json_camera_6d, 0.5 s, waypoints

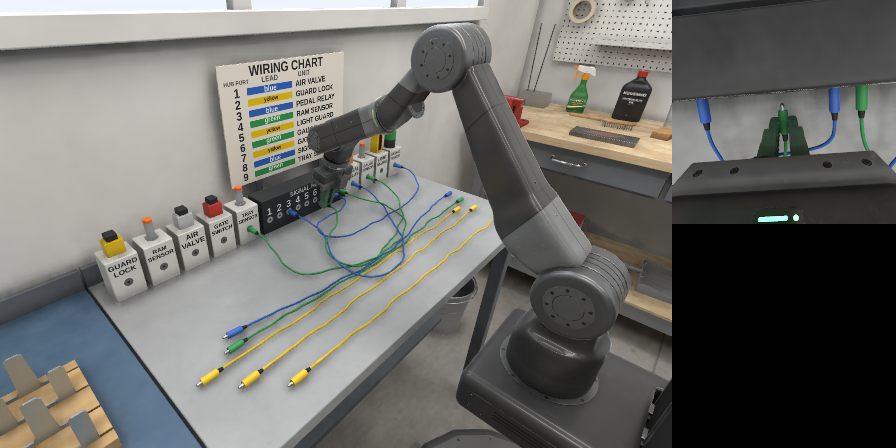R -29 -62 1102, -20 74 64, 69 -36 63, 11. Base. Camera 556, 1 -86 -51
{"arm": {"position": [-0.029, -0.062, 1.102], "rotation": [-0.692, -0.573, 0.440, 0.693, -0.356, 0.626], "gripper": 0.011}, "base": [0.000, 0.000, 0.000]}

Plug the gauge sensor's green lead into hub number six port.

{"arm": {"position": [-0.030, -0.062, 1.100], "rotation": [-0.692, -0.573, 0.439, 0.693, -0.357, 0.627], "gripper": 0.000}, "base": [0.000, 0.000, 0.000]}
